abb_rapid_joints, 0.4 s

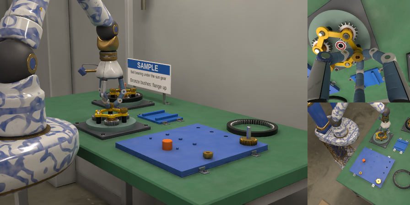R joints -36 32 -13 106 9 43 -13, 473 196 895, 1 0 -100, 85 52 1, 20, tips 0 -20 145, 14 9 145, -12 11 146. Torso joints 529. Base. Camera -350 -1003 1223, 63 74 -22, 76 -65 0
MoveAbsJ [-35.8,31.9,-13.0,105.6,9.3,42.9,-13.4], vmax, fine, tool0;
g_MoveTo 19.5;
Set_thumb [0.0,-20.5,145.1];
Set_index [13.6,9.0,145.3];
Set_middle [-12.3,11.0,146.1];
Set_torso [528.9];
Set_base [0.0,0.0,0.0];

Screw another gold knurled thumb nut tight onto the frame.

MoveAbsJ [-46.2,33.6,-26.3,106.1,19.9,44.7,30.7], vmax, fine, tool0;
g_MoveTo 4.8;
Set_thumb [0.0,-8.2,139.0];
Set_index [-2.4,-1.9,134.8];
Set_middle [3.7,-6.0,134.1];
Set_base [0.0,-0.1,0.0];
